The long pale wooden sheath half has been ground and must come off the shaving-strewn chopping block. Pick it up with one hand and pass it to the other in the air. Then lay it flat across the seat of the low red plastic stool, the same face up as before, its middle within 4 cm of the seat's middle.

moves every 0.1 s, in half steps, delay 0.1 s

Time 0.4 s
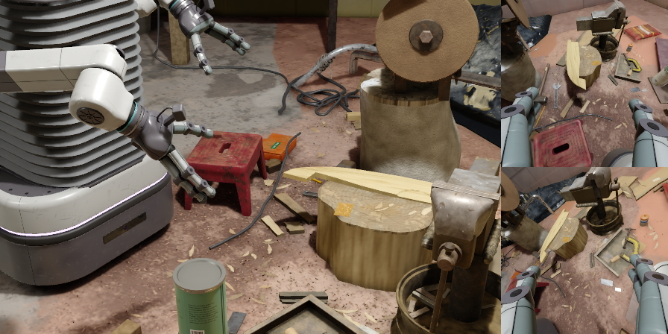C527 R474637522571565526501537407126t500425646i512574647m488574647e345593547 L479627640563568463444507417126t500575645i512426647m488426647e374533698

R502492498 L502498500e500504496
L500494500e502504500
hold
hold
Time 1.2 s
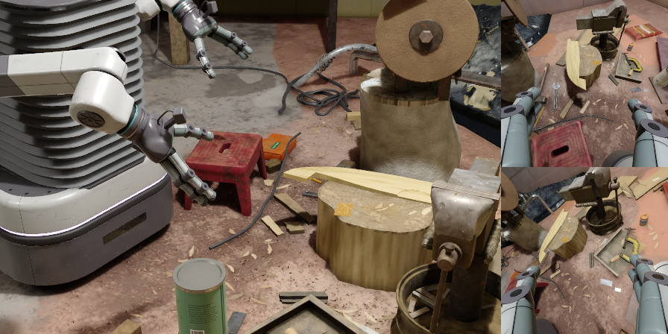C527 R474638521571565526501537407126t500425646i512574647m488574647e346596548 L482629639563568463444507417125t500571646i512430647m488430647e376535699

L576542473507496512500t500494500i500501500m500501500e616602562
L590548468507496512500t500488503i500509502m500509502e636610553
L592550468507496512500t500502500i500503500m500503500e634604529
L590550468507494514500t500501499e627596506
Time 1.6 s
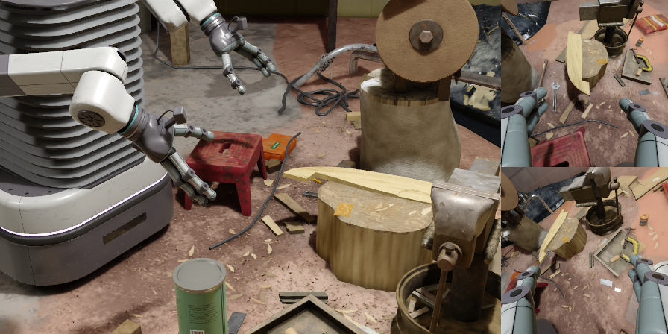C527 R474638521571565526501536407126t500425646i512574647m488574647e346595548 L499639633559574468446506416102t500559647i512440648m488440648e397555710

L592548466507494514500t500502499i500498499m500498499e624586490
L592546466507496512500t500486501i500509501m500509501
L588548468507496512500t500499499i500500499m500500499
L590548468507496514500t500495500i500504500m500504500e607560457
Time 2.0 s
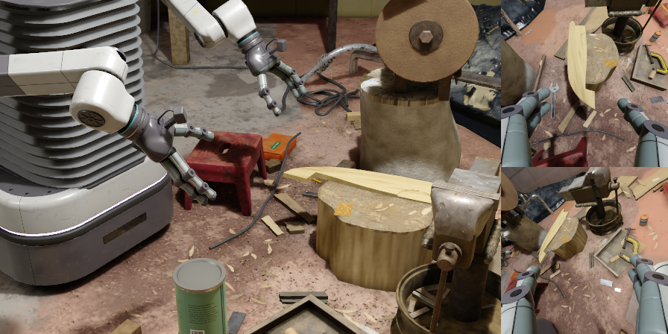C527 R474637521571565526501536407126t500425646i512574647m488574647e346596548 L519651626553581474449506414094t500555647i512444648m488444648e423573708

L592546468507496514500t500506499i500496499m500496499e607552451
L592548468507496512500e602546441
L590548466507496512500e596538434
L588546466507496512500e591530428
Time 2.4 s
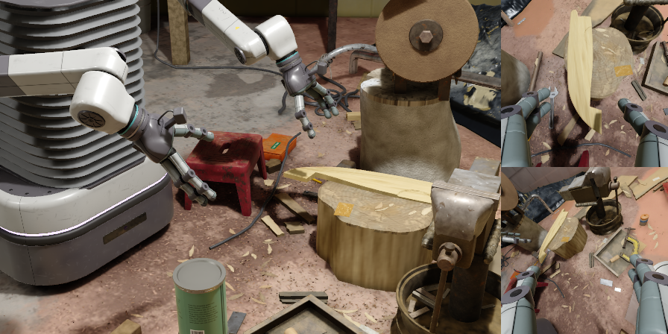C527 R474638521571565526501536407126t500425646i512574647m488574647e346596548 L539662619546587480451506413101t500559646i512442647m488442647e444585697

L590548468507496510500i500499500m500499500e589524422
L588550468505496510500e585518416
L590550468505496508500e584512408
L586548468504498506500
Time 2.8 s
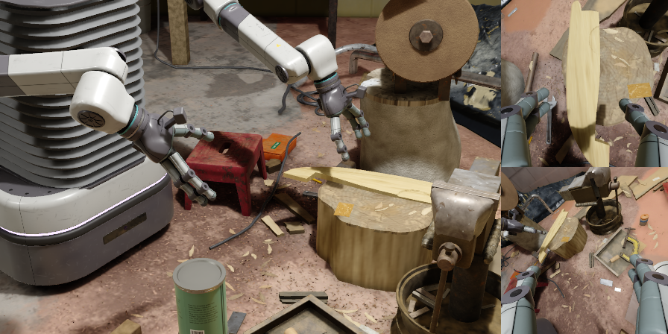C527 R474638522571565526501536407126t500425646i512574647m488574647e346596548 L558674612539591485454506412103t500560646i512441647m488441647e463590681

L578546471502498506500
L561536478502498504500
L539522485
L520508495
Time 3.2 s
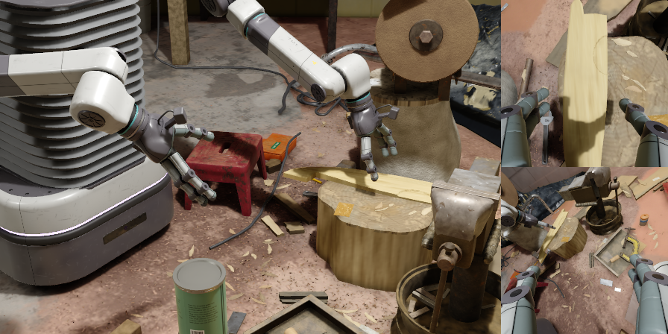C527 R474638521571565526501536407126t500425646i512574647m488574647e346596548 L573683606536592488455506411103t500560646i512441647m488441647e478590663

L506500500500500500500
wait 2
L498496500
hold
L498494500
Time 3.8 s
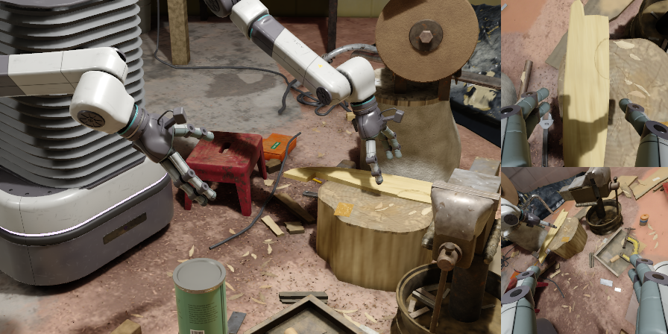C527 R474638521571565526501536407126t500425646i512574647m488574647e346595548 L575684606536592488454506411103t500560646i512441647m488441647e480589659

hold
L498494500
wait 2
L500512500
L500530500
L498538500
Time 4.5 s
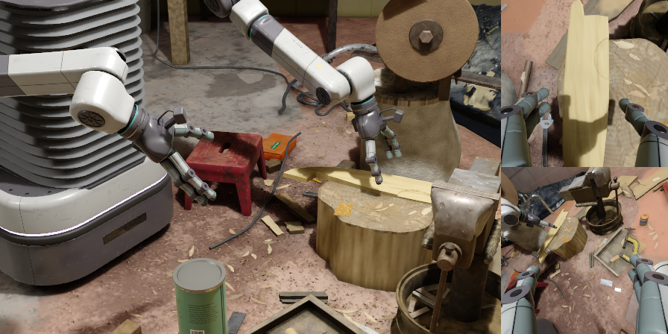C527 R474637522571565526501536407126t500425646i512574647m488574647e346595548 L575685606536592488455506411103t500560646i512441647m488441647e480589658

L498534502
L503522512
L508506524
L510500527496500502500
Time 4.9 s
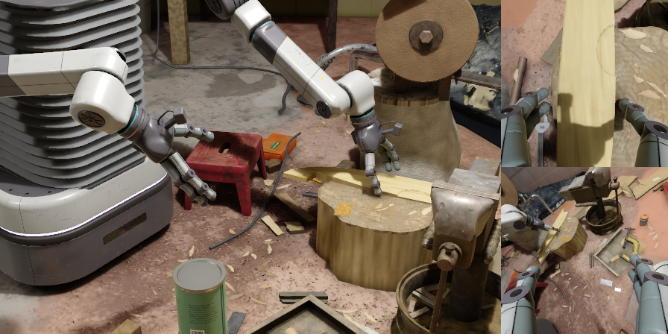C527 R474638521571565526501536407126t500425646i512574647m488574647e346595548 L576693607536592488454506411104t500561646i512441647m488441647e482588653

L508502528490500505500
L508504528486500507500t500499500
L506504524486500507500t500498500
L507502520486500507500
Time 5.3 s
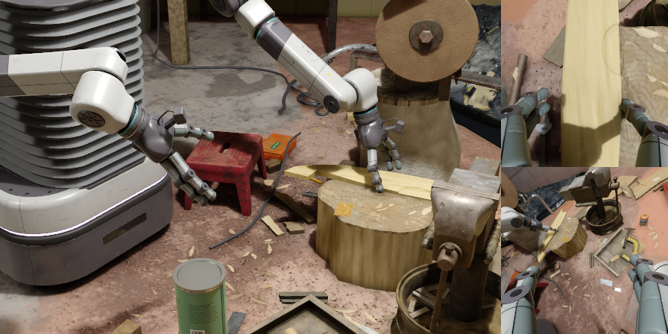C527 R474638522571565526501536407126t500425646i512574647m488574647e346595548 L577694612533593482454499411105t500562646i512441647m488441647e484587655

L503502516488500507500i500502500m500502500
L500500506t500497500
L496498494t500492501i500505501m500505501
Lt500487501i500509501m500509501
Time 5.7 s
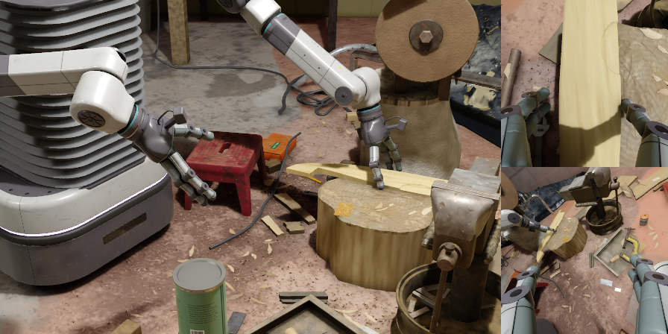C527 R474638522571565526501536407126t500425646i512574647m488574647e346595548 L578696615529592475455490411101t500560645i512442647m488442647e487586656

Lt500485501i500510501m500510501
Lt500487500i500509500m500509500
hold
Lt500489500i500507500m500505500
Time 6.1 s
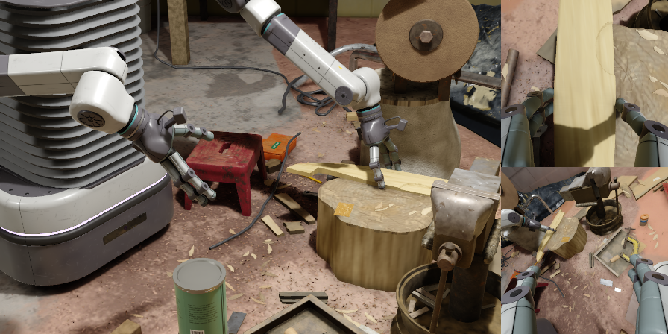C527 R474638522571565526501536407126t500425646i512574647m488574647e346595548 L578695614529592474455490411086t500553646i512449648m488450648e487586655

L498490502t500486500i500510500m500508500
L498474500t500486499i500511499m500509499e495502520
L496458496500500498500t500486499i500512499m500510499e486504537
L490448495498500494500e477506546
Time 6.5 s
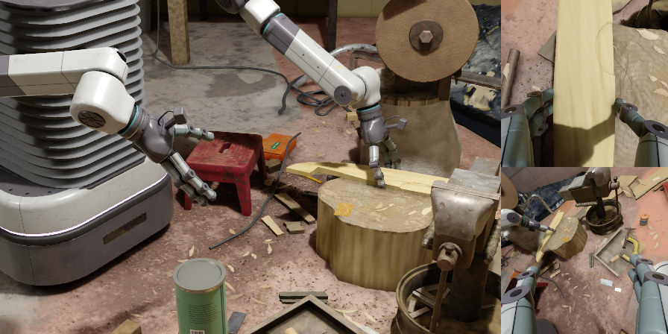C527 R474638522571565526501537407126t500425646i512574647m488574647e346596548 L578694614529592475455490411085t500551646i512449647m488451647e486586658

L481450491498500494500i500512500
L481458491498500494500
L487474493498500494500
R500498500 L494488498
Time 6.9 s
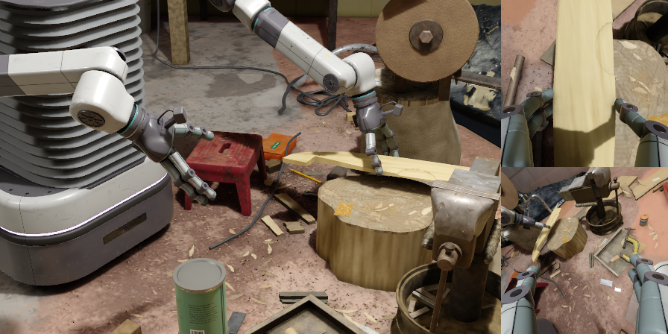C527 R474638522571565526501536407126t500425646i512574647m488574647e346595548 L575684612533591473454491412084t500551645i512450647m488451647e479588669

hold
hold
hold
R497502514498494498500t500505500i500495500m500495500 L483490509500506500500
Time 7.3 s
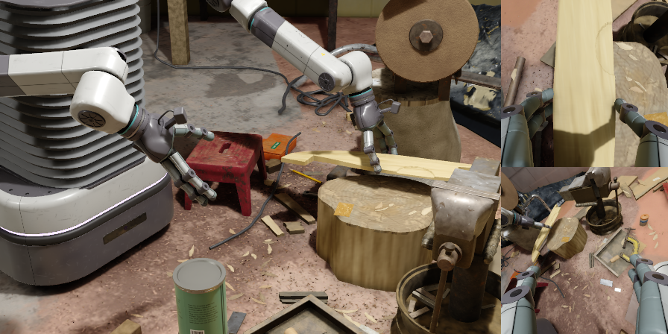C527 R474638521571565526501536407126t500425646i512574647m488574647e346596548 L575684612534590473454491412084t500551645i512450647m488451647e479588669

R494508530494486498500t500511500i500489500m500489500 L461484521500514500500
R491516551490478499500t500511500i500489500m500489500 L438480534500524500500
R490520563488472499500t500508500i500494500m500494500 L421474541500534500500
R489524571486468497500t500506502i500496501m500496501 L411472546500538500500e475464604
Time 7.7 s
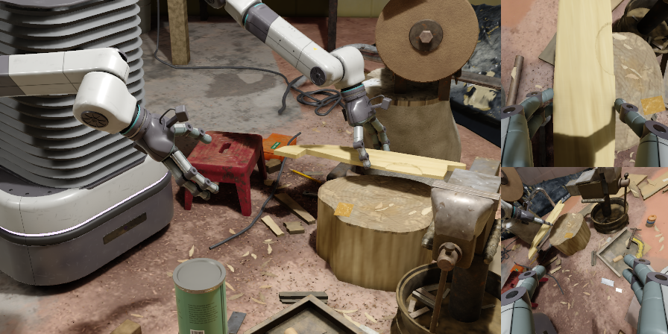C527 R473640528569566530510533406112t500435646i512564647m488564647e344595548 L567682616531590470446491416084t500551645i512450647m488451647e474587679

R489524571486466497500t500496500i500499500m500499500 L411474546500538500500e483454599
R489526575486464497500t500499499i500497499m500497499 L407480548500538500500e486446593
R491524573486466497500t500501498i500498499m500498499 L409484546498538500500
R489524573486466497500t500504500i500499500m500499500 L409490548498538500500
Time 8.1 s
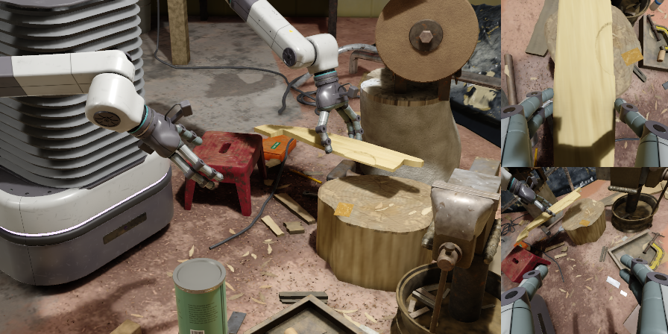C527 R471646543562568539534522408107t500436646i512560647m488560647e342595546 L548677626522590463425492435084t500551645i512450647m488451647e469578701

R489526573486466497500t500517501i500488501m500488501 L409498548500538500500
R489526573486466497500t500501500i500501500m500501500 L411502548500536500500
R491524575486466497500i500502499m500502499 L409504548500538502500
R491524575486466499500 L411506548500538502500
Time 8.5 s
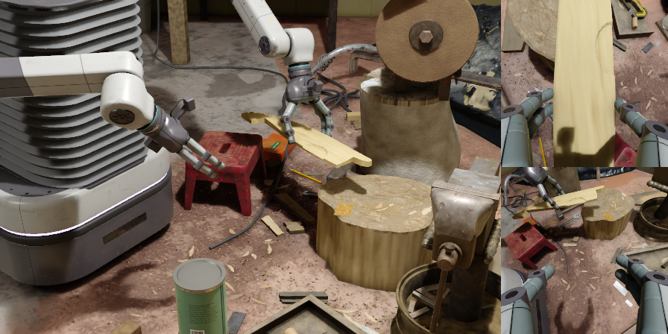C527 R469652560552572546556511418090t500447647i512553647m488553647e344595544 L528677636511590458410492458084t500551645i512450647m488451647e468565715

R491524577486466499500 L409508546500538500500
R491526579486466497500i500501500m500501500 L407508548500538500500
R493528581486466497500 L409508546500538500500e529452516
R497530582486466497500 L413508546500536500500
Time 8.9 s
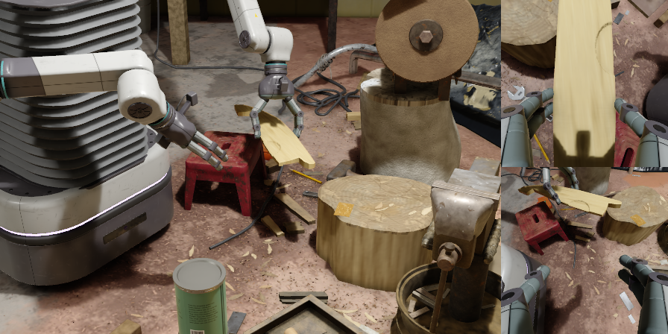C527 R467659578540577550577501436102t500440646i512559646m488559646e350596545 L506680648497590457401491488084t500551645i512450647m488451647e472551723

R500532588484466497500 L407508548500538500500
R502532590486466497500 L413508544500536500500
R504532592486466497500e559504510 L421508541500534500500
R506532590486468497500e568502497 L438504532500526500500
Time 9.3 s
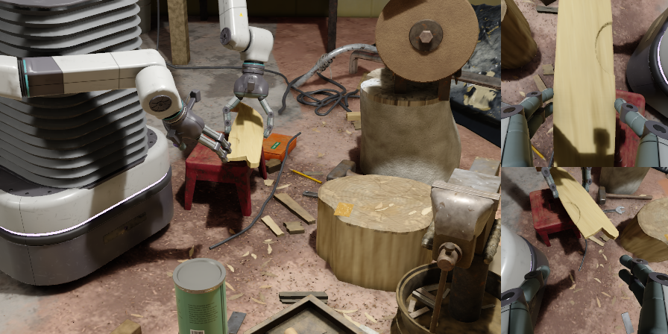C527 R467666595530581550590494456102t500440646i512559646m488559646e357597548 L489682656487590458401492513084t500551645i512450647m488451647e475546724

R504532584488470497500e570500497 L455500521500518502500
R502524564490478499500e558498498 L477498510
R501516546494484498500
R501506520 L498496500500500500500
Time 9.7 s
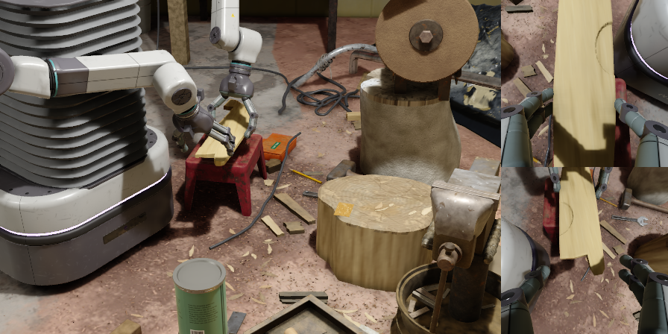C527 R468673613520586547597489478102t500440646i512559646m488559646e372597548 L479684662481590460404491527084t500551645i512450647m488451647e477544724

R500498506500498500500 L500494498
R498496500
hold
hold
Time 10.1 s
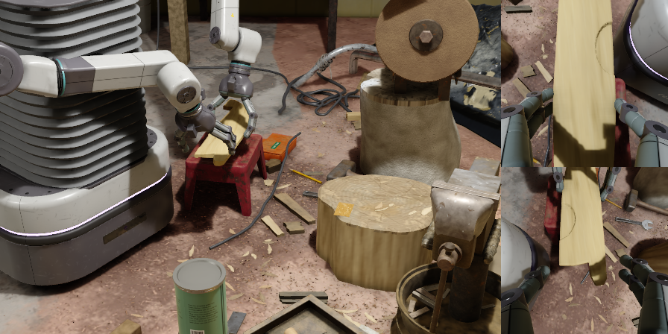C527 R468674615519586547597489480102t500440646i512559646m488559646e373597549 L479684661481590460404491527084t500551645i512450647m488451647e477544724

hold
hold
R498496500
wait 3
R503510514e520498497
R508526528502502500500e534496500
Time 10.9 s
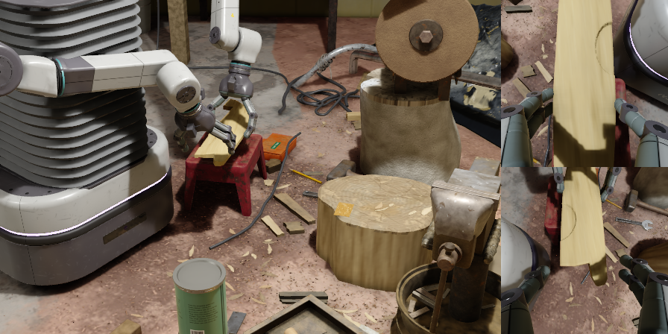C527 R468674615519586547597489480102t500440646i512559646m488559646e372597549 L479684661481590460404491527084t500551645i512450647m488451647e477544724

R510542533e539494517
R512548533t500504500i500497500m500497500e544492525
R510548531t500506500i500495500m500495500e544490527
R510540523i500495500m500495500e541490521
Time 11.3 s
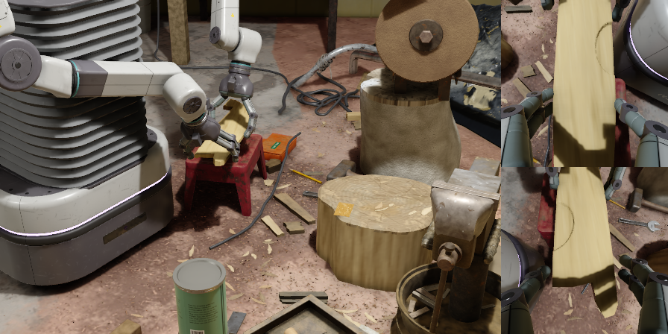C527 R470684623519586548597490479099t500442646i512557646m488557646e380596552 L479684661481590460404491527084t500551645i512450647m488451647e477544724

R507532520i500496500m500496500e536490522
R507526516i500497500m500497500
R503514510t500501500
Rt500502500i500495500m500495500
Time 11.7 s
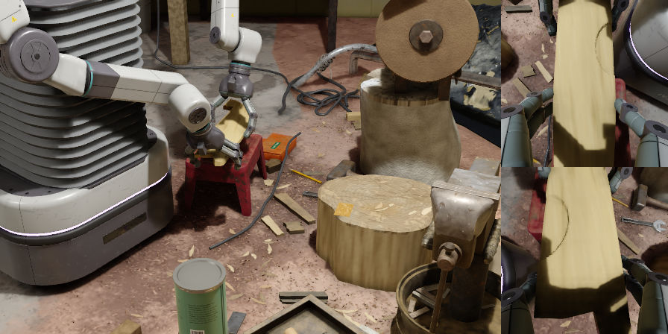C527 R472691627519586548597490479090t500446646i512553646m488553646e387594556 L479684661481590460404491527084t500551645i512450647m488451647e477544724

Rt500501500i500499500m500499500
Rt500504500i500496500m500496500
Rt500516500i500488500m500488500
Rt500503500i500495500m500495500
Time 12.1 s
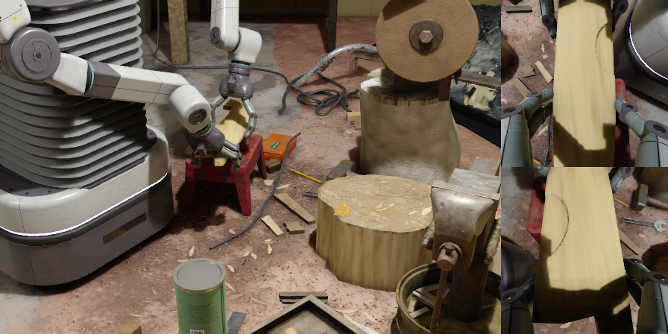C527 R472691627520586548597490479083t500449646i512549646m488549646e388594557 L479684661481590460404491527084t500551645i512450647m488451647e477544724

Rt500501500i500495500m500495500
Rt500498500i500495500m500495500
Rt500501500
Rt500503500i500495500m500495500
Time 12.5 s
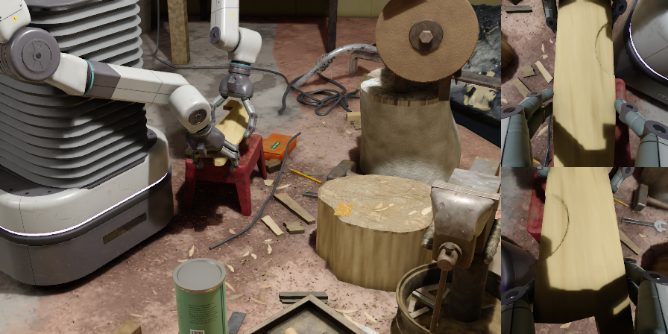C527 R472691627519586548597490479071t500453646i512541646m488541646e388594557 L479684661481590460404491527084t500551645i512450647m488451647e477544724

Rt500504500i500495500m500495500
Rt500504500i500495500m500495500
Rt500505500i500495500m500495500
Rt500505500i500495500m500495500
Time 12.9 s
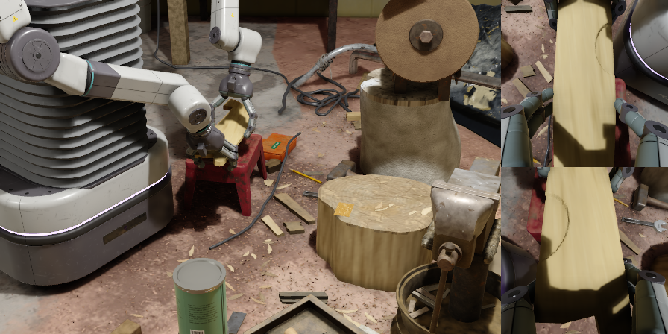C527 R472691627519586548597490479061t500457646i512535646m488535646e388594557 L479684661481590460404491527084t500551645i512450647m488451647e477544724

Rt500505500i500499500m500495500
Rt500499500i500501500m500495500
Rm500495500
Rt500511498i500491499m500494499
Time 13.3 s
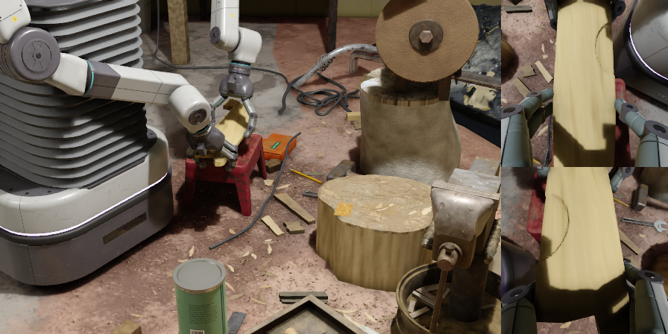C527 R472691627520586548597490479055t500460646i512535647m488530647e388594557 L479684661481590460404491527084t500551645i512450647m488451647e477544724

Rt500526494i500481496m500486496
Rt500536488i500474493m500478493
Rt500528491i500474493m500480494
Rt500519494i500474492
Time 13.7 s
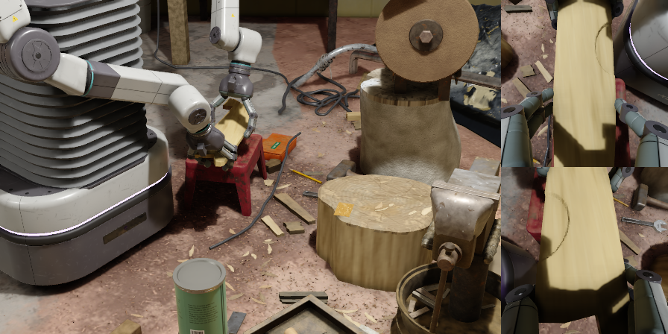C527 R472691627520586547597489479031t500477640i512530645m488521643e388594557 L479684661480590460404491526084t500552645i512450647m488451647e477544724

Rt500515497i500473492m500485497
Rm500486497
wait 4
R500494500
hold
hold
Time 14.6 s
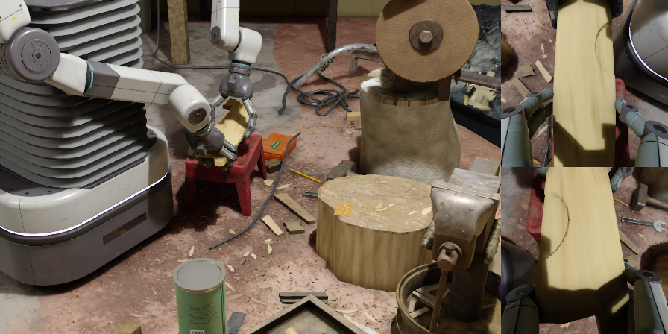C527 R472691627520586547597489479031t500476641i512529644m488520642e387594557 L479683662480590461404490526084t500552645i512449647m488451647e477543724

hold
L500498500t500493500i500506500m500505500
Lt500501500i500500501m500500501
Li500499500m500499500
L498496500t500501500i500498500m500498500
Lt500501500i500498500m500498500
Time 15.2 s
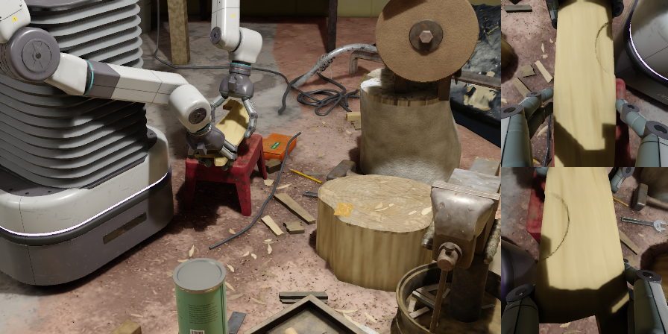C527 R472691627520586547597489479031t500476641i512529644m488520642e388594557 L479684662480590460404491527088t500553645i512448647m488450647e477544724

Lt500502500i500497500m500497500
Lt500507500i500494500m500493500
Lt500506500
Lt500504500
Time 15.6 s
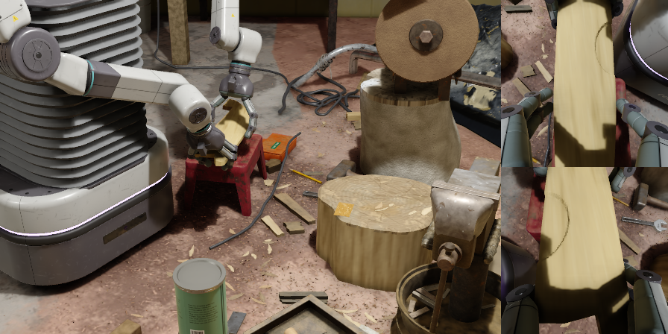C527 R472691627519586547597490479031t500476641i512529644m488520642e388594557 L479684662481590460404491527094t500556645i512445647m488446647e477544724

Lt500501500
hold
hold
L498486504t500504500i500495499m500495499
L501468510t500505500m500494499
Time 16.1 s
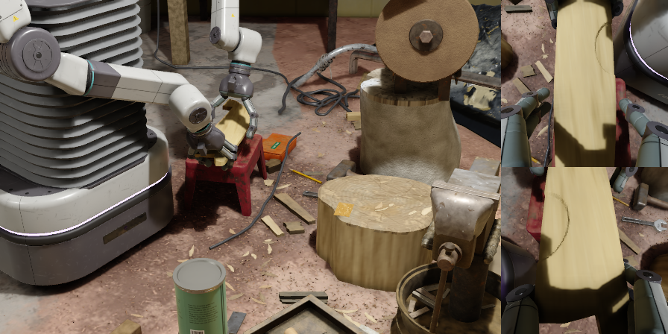C527 R472691627519586547597490479031t500476641i512529644m488520642e388594557 L479683662481590460404491527102t500560645i512441647m488442647e477544724

Re507498489 L501464512i500495500m500495500
R498496502e518496475 L498478506
Re528492464
Rt500515497i500474492m500487498e532490462
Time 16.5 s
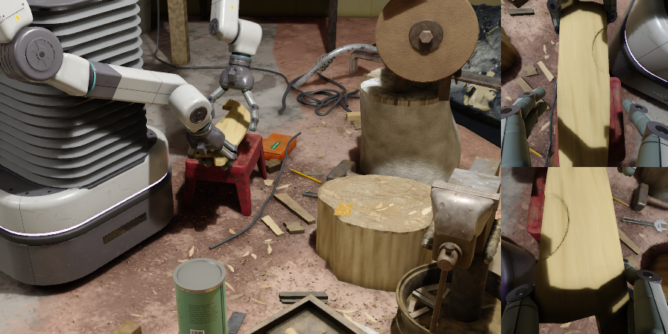C527 R472691627519586547597489479031t500476641i512529644m488520642e391593553 L480679663481590460404491527112t500565645i512436647m488436647e480538725

Re534486464
Re536484468
R496500498502502500500e526488476 L502482502
R488510497500504498500e506498494 L511454509
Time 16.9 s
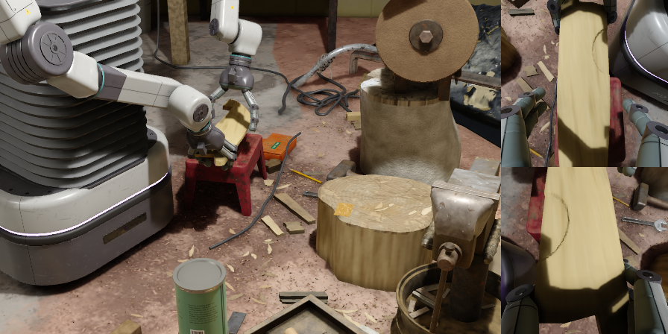C527 R472691627520586547597489479032t500476641i512529644m488520643e396591548 L480678663481590460404491527112t500565645i512436647m488436647e480538725

R482518497500506498500 L517432513500500498500
R484516499 L513440507
R488510501502504498500 L506460500
R494506500 L508474495
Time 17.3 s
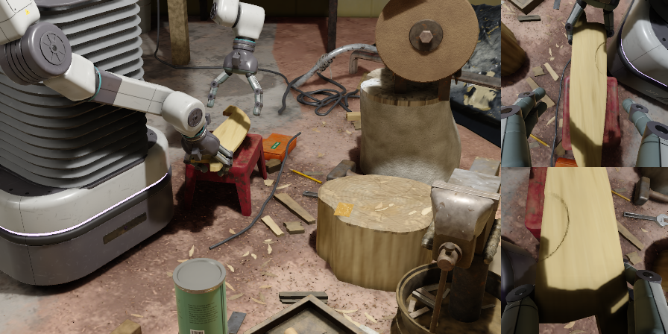C527 R469696627522587545596488475032t500476641i512529644m488520643e395592549 L483667665481590460404492527112t500565645i512436647m488436647e488525724

R494504500500502498500 L508476499500500500500
R494504500 L508476501
R492504501 L506478498
R494504500502502498500 L510480495500500498500e504488502
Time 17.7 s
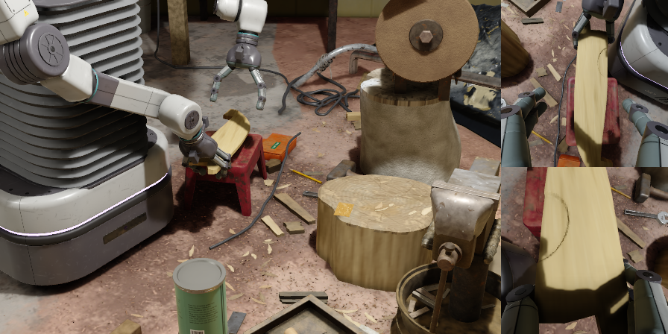C527 R468697627523587544596488474032t500476641i512529644m488520643e394592550 L485664665481590461404491527112t500565645i512436647m488436647e491521722

R494504500 L512480497e485492513
R494504500502502500500 L506478500500500500500e479492515
R494504500502504500500 L502476498e481494513
R494504500 L506478498e483496511
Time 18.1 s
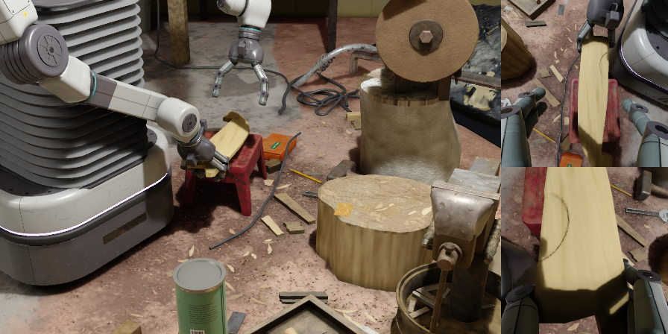C527 R467699626524587544595487473032t500476641i512529644m488520643e393593551 L487660664481590460404492527112t500565645i512436647m488436647e488519725

R492506503500502498500 L512472497e471494514
R492512503500502498500 L528446494e432494533
R494516506 L538424492e408498538
R493518511 L532432494e422506527
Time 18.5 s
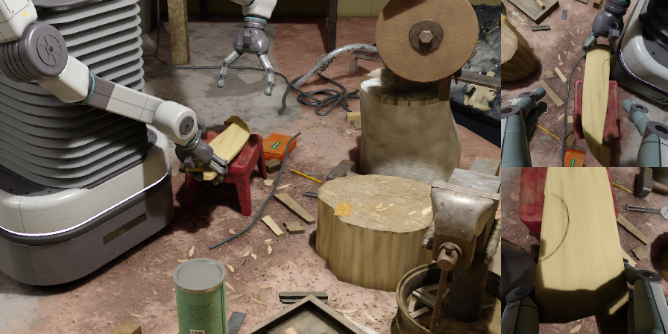C527 R466702627525587542595487471032t500476641i512529644m488520643e392593554 L491652663482590460404492527112t500565645i512436647m488436647e477517730

R495516514 L520454495e451512513
R497514514 L510478497e478510505
R499512510e516490527
R498506504e513492515
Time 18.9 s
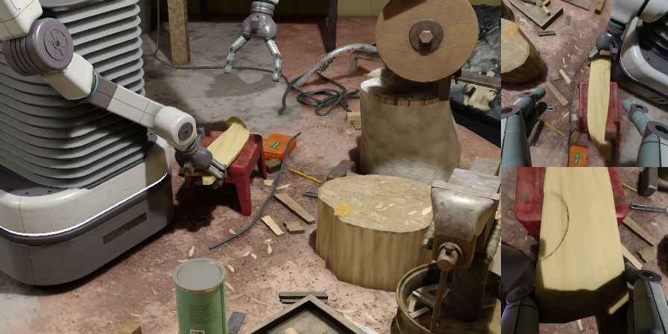C527 R465707630525587543595487471032t500476641i512528644m488520643e393592560 L495644663481590461404492527112t500565645i512436647m488436647e464519735

Re506496504 L498496500
hold
hold
Rt500515497i500474491
